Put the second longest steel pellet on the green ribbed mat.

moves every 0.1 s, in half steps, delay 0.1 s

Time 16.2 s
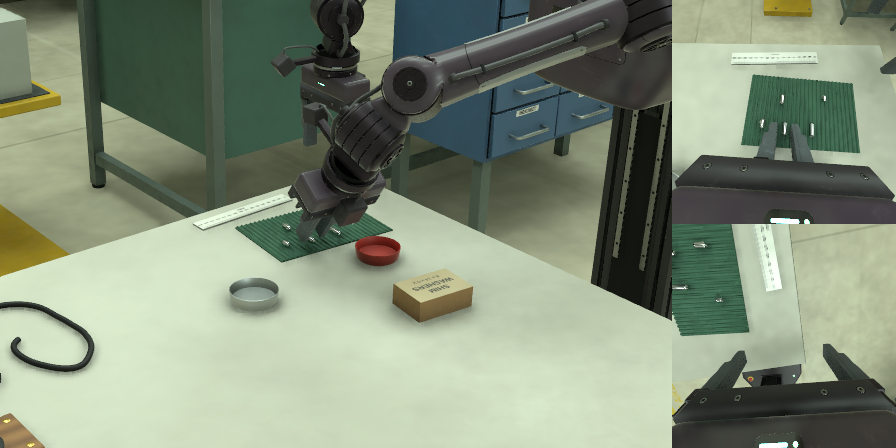C525 R503653640500600500440500580110e506562711 L496659588468582547582500557018e594575572

L541434468
L547440472500500500500
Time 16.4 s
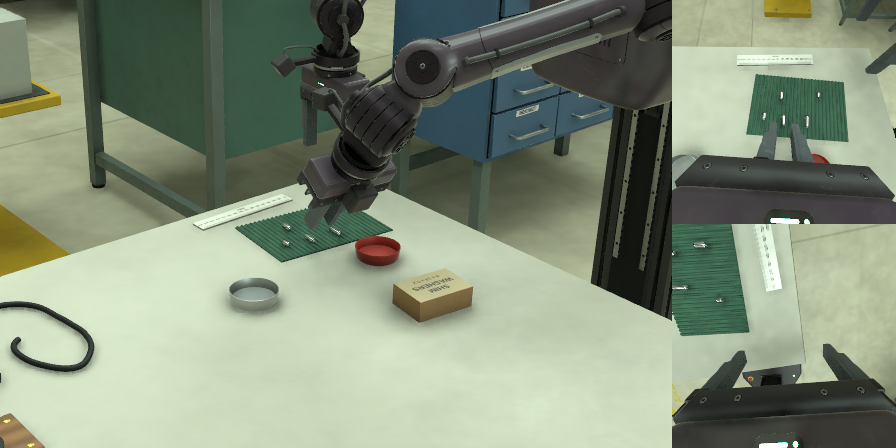C525 R503653640500600500440500580110e506562711 L501650583467582547582500557018e601569568

L541456480
L528472489
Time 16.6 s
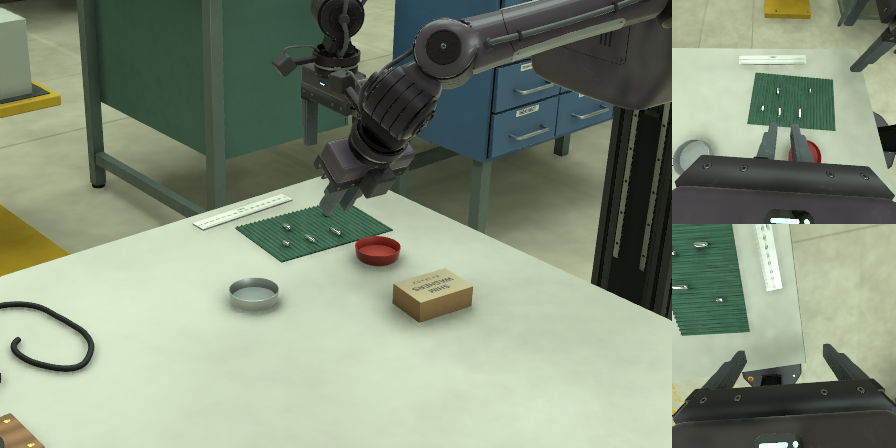C525 R503653640500600500440500580110e506562711 L506645581467582547582500557018e605565566

L516484495
hold
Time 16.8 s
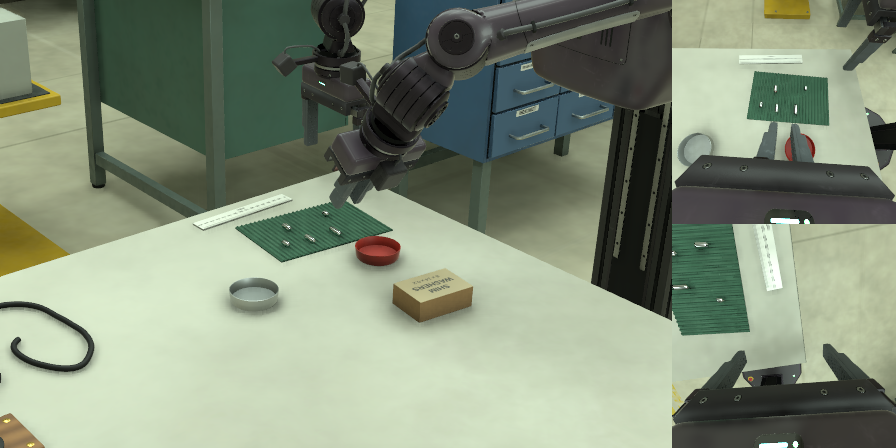C525 R503653640500600500440500580110e506562711 L508643580467582547582500557018e607564566

hold
hold
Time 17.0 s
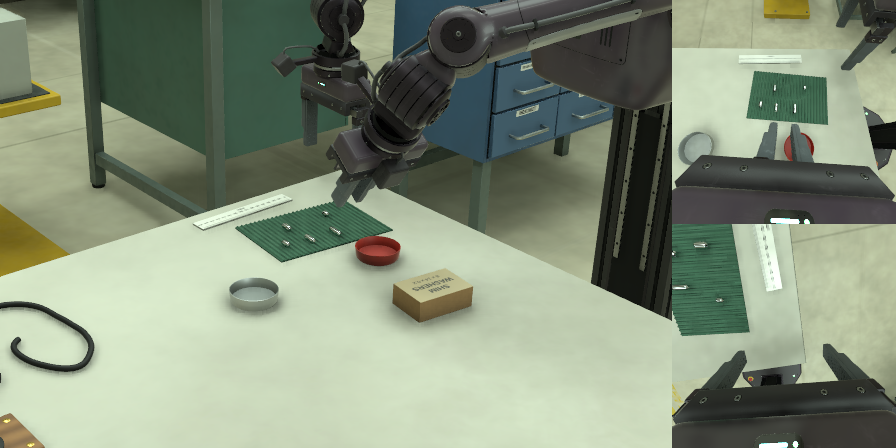C525 R503653640500600500440500580110e506562711 L508643580467582547582500557018e607564566

hold
hold
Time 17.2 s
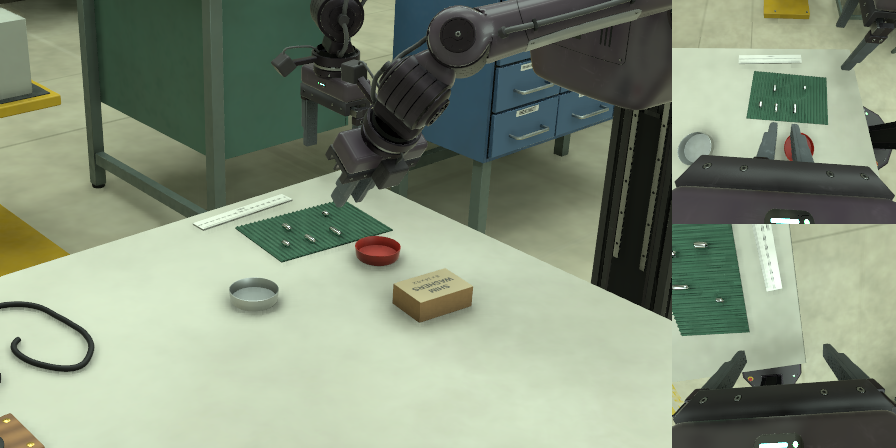C525 R503653640500600500440500580110e506562711 L508643580468582547582500557018e607564566

hold
hold
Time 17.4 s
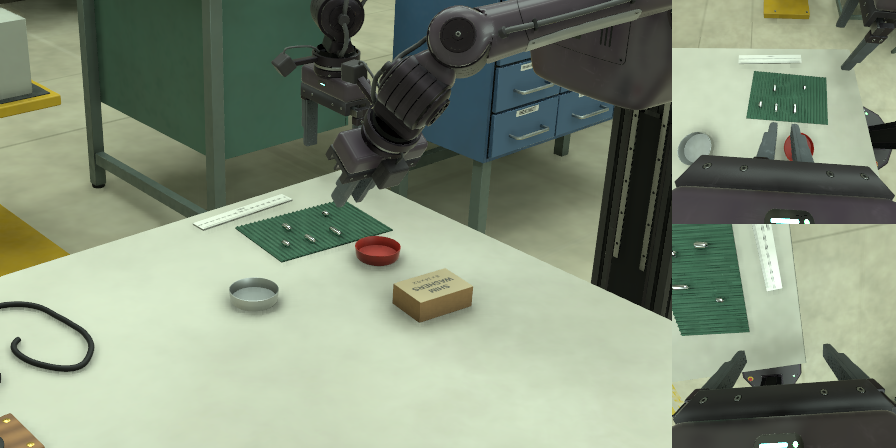C525 R503653640500600500440500580110e506562711 L508643580468582547582500557018e607564566

hold
hold
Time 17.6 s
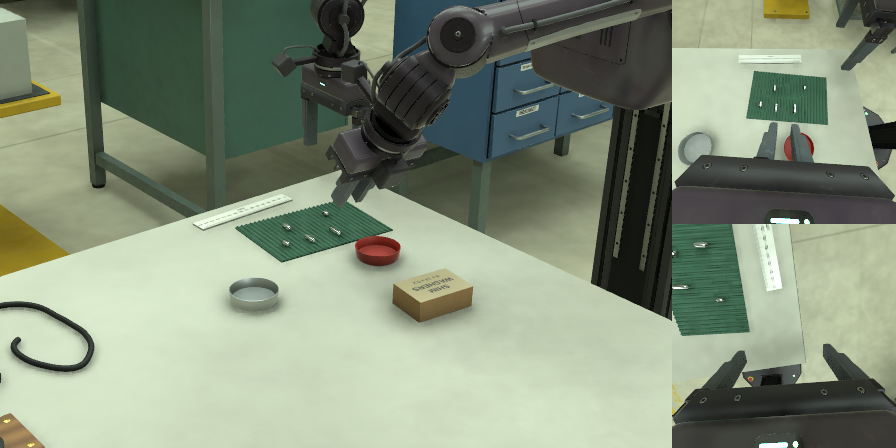C525 R503653640500600500440500580110e506562711 L508643580468582547582500557018e607564566

done
